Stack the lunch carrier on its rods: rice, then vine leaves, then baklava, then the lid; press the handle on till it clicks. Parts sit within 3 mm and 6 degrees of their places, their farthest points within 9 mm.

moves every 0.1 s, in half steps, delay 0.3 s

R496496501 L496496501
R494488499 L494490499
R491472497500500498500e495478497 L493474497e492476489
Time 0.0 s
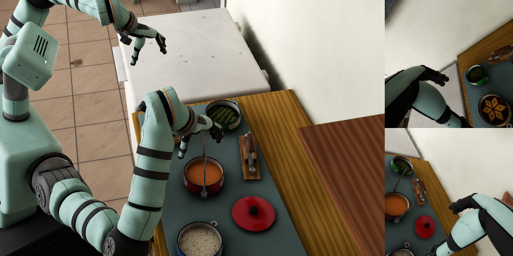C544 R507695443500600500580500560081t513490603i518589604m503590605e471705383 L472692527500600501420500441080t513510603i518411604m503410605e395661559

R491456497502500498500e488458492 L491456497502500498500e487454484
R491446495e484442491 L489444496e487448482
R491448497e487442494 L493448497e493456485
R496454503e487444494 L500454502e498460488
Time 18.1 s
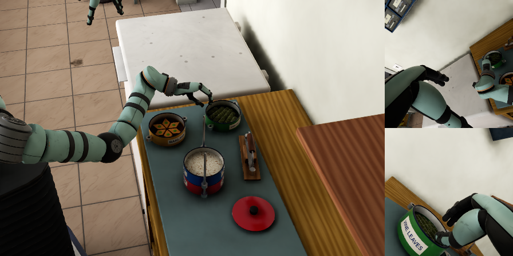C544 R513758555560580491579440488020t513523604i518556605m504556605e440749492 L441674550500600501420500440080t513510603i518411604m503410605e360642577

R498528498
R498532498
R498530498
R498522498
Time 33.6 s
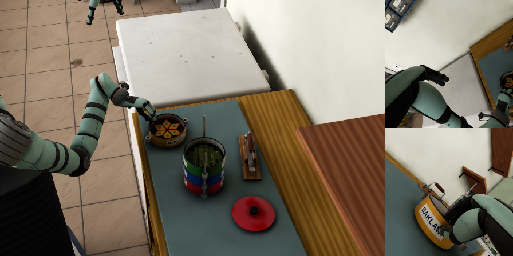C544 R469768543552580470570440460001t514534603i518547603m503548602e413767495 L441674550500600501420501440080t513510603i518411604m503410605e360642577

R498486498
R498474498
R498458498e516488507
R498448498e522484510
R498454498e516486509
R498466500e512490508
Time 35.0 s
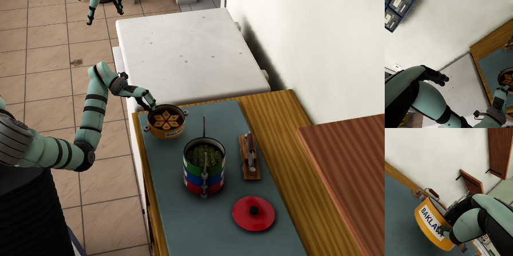C544 R469757542552580471570440461002t514533603i518547604m503548602e417764496 L441674550500600501420500440080t513510603i518411604m503410605e360642577

R518414450499474496500
R520410450498472498500
R520408450497472496500
R518410450499472496500
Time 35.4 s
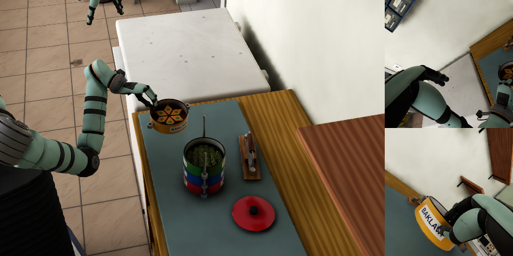C544 R472744535557580479574440471001t514534603i518547604m503548602e425764489 L441674550500600501420500440080t513510603i518411604m503410605e360642577

R521412446499472496500e536482473
R524418439499472496500e536482471
R526428430499470496500e543480454
R530438426499466496500e544482438
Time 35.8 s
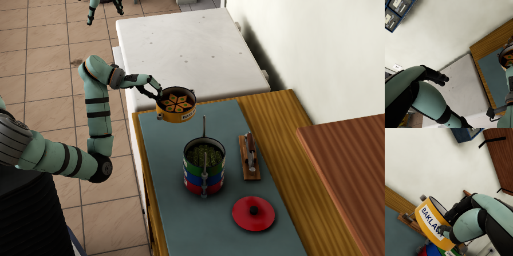C544 R477725525561579492578439488001t514534603i518548604m503548602e435760483 L441674550500600501420500440080t513510603i518411604m503410605e360642577

R535452419499466496500e539486418
R536470413499468496500e528494394
R537488408499468496500e516498357
R537502408499468496500e491502343
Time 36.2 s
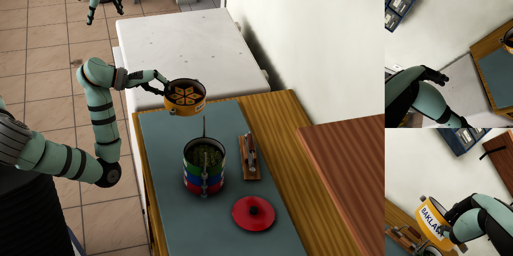C544 R484711510562578507578438508001t514534603i518547604m503548602e443757470 L441674550500600501420500440080t513510603i518411604m503410605e360642577

R534516413501470496500e464514366
R529524424502476498500e449524403
R519526448502484498500e454526447
R511520472501492496500
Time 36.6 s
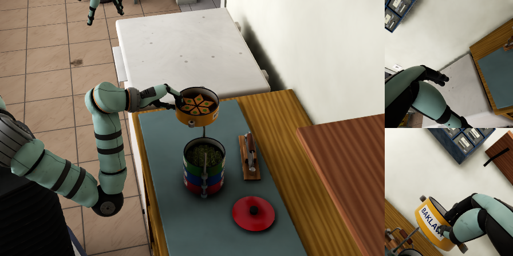C544 R493710490560577522572436527001t515534603i518547604m503548602e441758440 L441674549500600501420501440080t513510603i518411604m503410605e359642577

R502510489
R498500498
hold
R496494499
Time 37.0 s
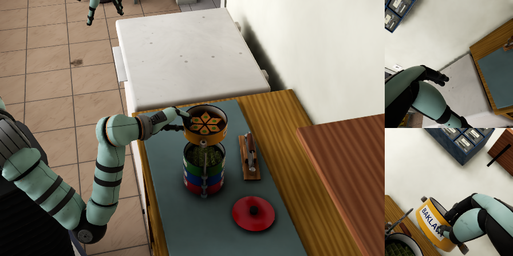C544 R498716480558576529568435534001t515534603i518548604m503547602e434762432 L441674550500600501420500440080t513510603i518411604m503410605e359642577

R496494499500498500500
R496500501500494500500
R496508501500490498500
R496522501500492498500
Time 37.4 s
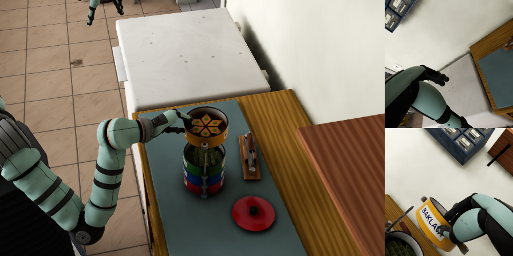C544 R498716480558576529568435534001t515534603i518548604m503547602e434762432 L441674549500600501420500440080t513510603i518411604m503410605e360642577

R496534501
R496534501
R496532501
R496544501e462530513
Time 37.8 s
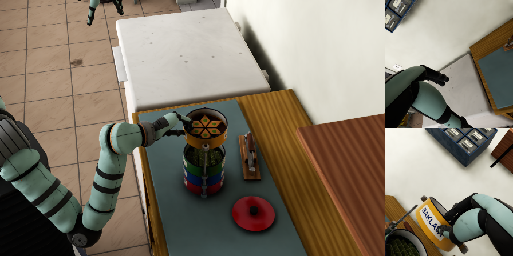C544 R498721480556577532566436538001t515534603i518548604m503547602e429765431 L441674549500600501420500440080t513510603i518411604m503410605e360642577

R496554501e452534514
R496544501e461524511
R496526501e475514506
R496510501e489506504
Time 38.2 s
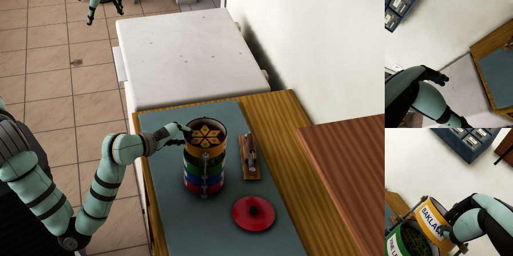C544 R498733480556577532566436538001t515534603i518548604m503547602e420772433 L441674550500600501420500440080t513510603i518411604m503410605e360642577

Re498500502
hold
hold
R496496501500500500500t500508497i500495498m500496498
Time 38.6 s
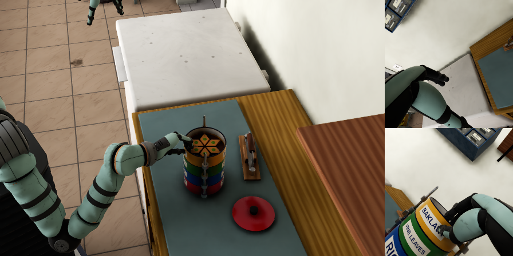C544 R498737480556576532566436538001t515534603i518548604m503547602e417773433 L441674549500600501420501440080t513510603i518411604m503410605e360642577

Rt500499500i500499500m500499500
Ri500501500m500501500
R498496500t500498500i500501500m500501500
Rt500498500i500502500m500502500
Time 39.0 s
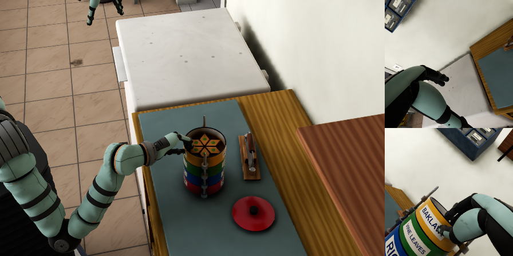C544 R498737480556577532567436538004t515532603i518549604m502549603e417773433 L441674549500600501420500440080t513510603i518411604m503410605e360642577

Rt500497500i500502500m500503500
Rt499487501i500510500m500511501
Rt498484501i500513501m501513502
Ri500510501m501509502
R496492501m501504501
R496478501
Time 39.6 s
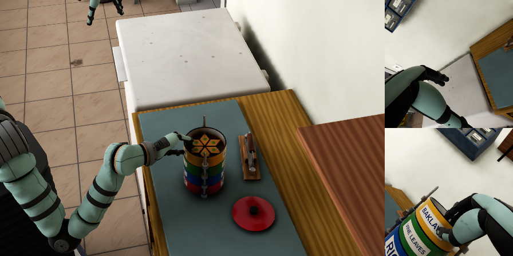C544 R498737480556577532566436538019t514525604i518556605m502556603e417773433 L441674549500600501420500440080t513510603i518411604m503410605e360642577

R501462496498500502500m500501500
R522456476495500509500
R547458453491500516500e567442466
R565476440488500522500e565434464
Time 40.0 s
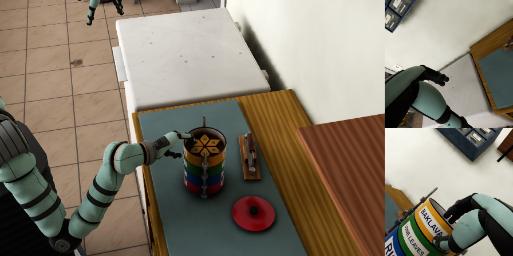C544 R498733480555577531567436539035t513515604i518563605m503563605e421771432 L441674549500600501420501440080t513510603i518411604m503410605e360642577

R576496436484500527500e557432466
R581514441482502527500e553436479
R582528449482502527500e550442493
R581544462484502527500e546450508
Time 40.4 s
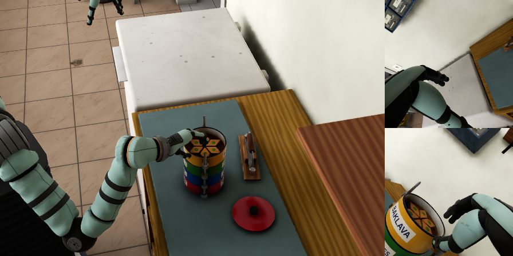C544 R509729469544586526575449543036t513515604i518563605m503563605e434757424 L441674549500600501420501440080t513510603i518411604m503410605e360642577

R580556472484502527500e547454522
R577566478482502527500e547456536
R573572485484500525500
R566574493485500521500
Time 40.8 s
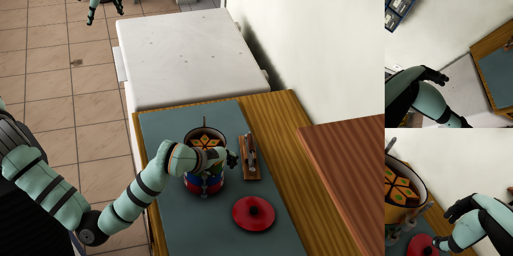C544 R530739458521597513584475548036t513515604i518563605m503563605e445745425 L441674549500600501420501440080t513510603i518411604m503410605e359642577

R556574496487502519500
R536558498490502512500
R516540499493500505500
R504520499
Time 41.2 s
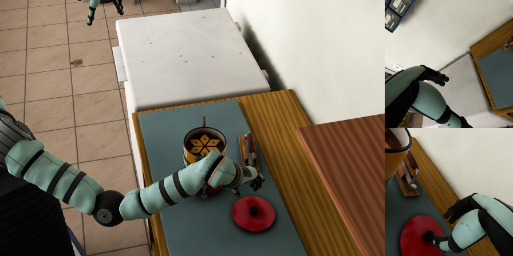C544 R543754455504600504587494549036t513515604i518563605m503563605e455735435 L441674549500600501420501440080t513510603i518411604m503410605e359642577

R498504500
hold
hold
hold
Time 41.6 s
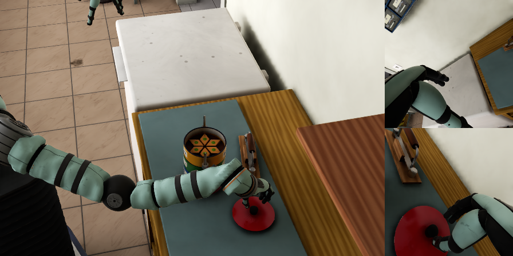C544 R547762454499600501587500549036t513515604i518563605m503563605e457732438 L441674549500600501420501440080t513510603i518411604m503410605e359642577

hold
R494496503
hold
hold
hold
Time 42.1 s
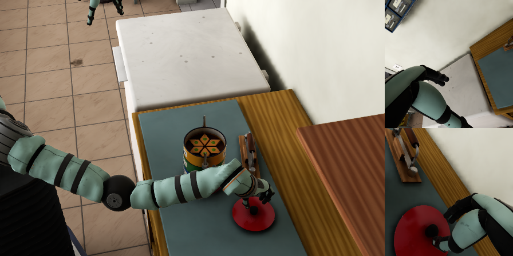C544 R547762454500600500587500549036t513515604i518563605m503563605e456733438 L441674550500600501420500440080t513510603i518411604m503410605e359642577

R494512503
R494530503
R496534501
R496530501
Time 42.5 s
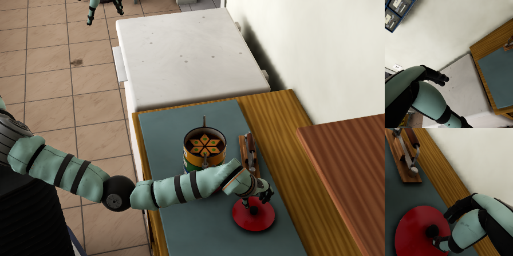C544 R547763455500600500587500549036t513515604i518563605m503563605e456734438 L441674549500600501420501440080t513510603i518411604m503410605e359642577

R496516499
hold
hold
hold
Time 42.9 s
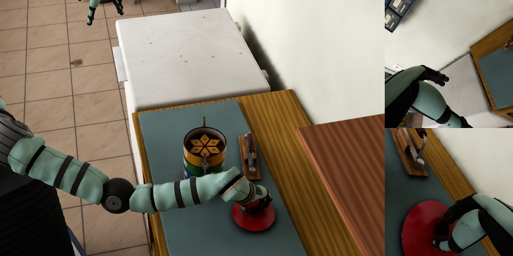C544 R547770455500600500587500549036t513515604i518563605m503563605e455736439 L441674549500600501420500440080t513510603i518411604m503410605e359642577

hold
Rt500504501i500495500m500496501
Rt499505501i501497501
Rt500511499i501493499m500493498
Rt501512498i501493498m500493497
Rt502512498i500493499m500493498
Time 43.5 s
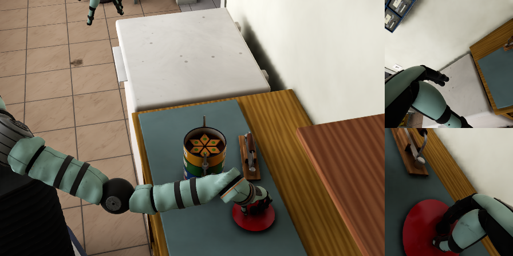C544 R547770455500600500587500549032t513516605i518561606m503561605e455736439 L441674549500600501420500440080t513510603i518411604m503410605e359642577

Rt502511498i500493498m500493497
Rt501511498m500493497
Rt500511497i499493498
Rt499512497
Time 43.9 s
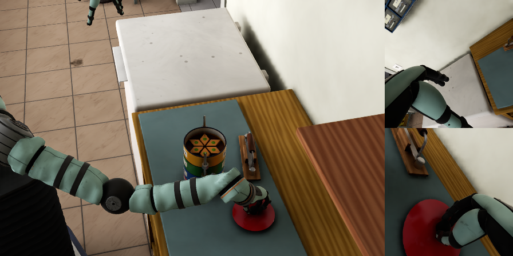C544 R547770455500600500587500549017t514525604i519556605m503554603e455736439 L441674549500600501420501440080t513510603i518411604m503410605e359642577

Rm501495498
hold
hold
R496486501
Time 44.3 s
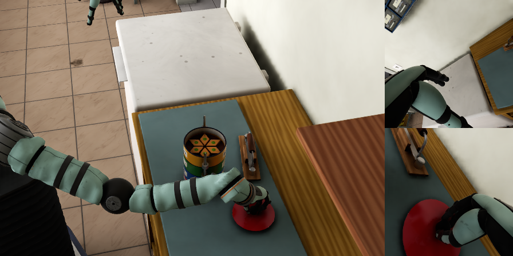C544 R547770455500600500587500549016t513526604i519555605m503554603e455736439 L441674549500600501420500440080t513510603i518411604m503410605e359642577

R496476501
R496462501
R496454501
R496458501
